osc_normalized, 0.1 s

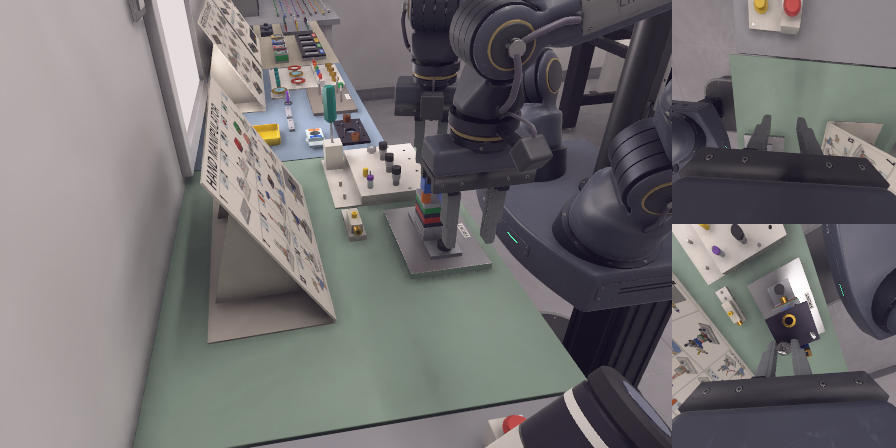R 350 62 965, -1 0 -100, -94 34 0, 20. L 380 306 983, 0 0 -100, 100 0 0, 36. Base. Camera 587 753 1323, -10 -82 -56, -99 14 -4

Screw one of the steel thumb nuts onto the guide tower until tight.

[0.000, 0.000, 0.000, 0.001, 0.002, -0.312, 1.00, 0.000, 0.000, 0.000, 0.000, 0.000, 0.000, 0.34, 0.000, 0.000, 0.000]
